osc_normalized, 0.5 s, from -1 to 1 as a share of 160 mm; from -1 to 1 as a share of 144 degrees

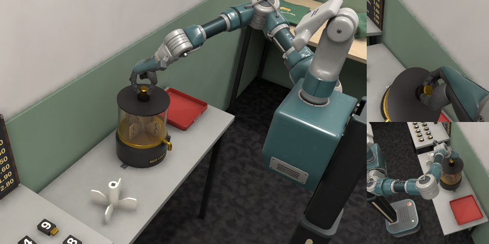R 589 -7 294, -1 -1 -100, 96 28 -1, 21, tips 18 29 124, 24 63 125, 6 67 125, -10 42 56, -22 42 51. Base. Camera -39 868 1054, 36 -68 -64, -84 -53 10

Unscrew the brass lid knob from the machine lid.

[-0.001, 0.005, 0.002, 0.003, -0.002, 0.069, 0.46, 0.024, -0.122, 0.033, 0.005, 0.056, 0.012, 0.000, 0.065, 0.019, 0.000, 0.000, 0.000, -0.002, -0.007, 0.008, -0.001, 0.000, 0.000]
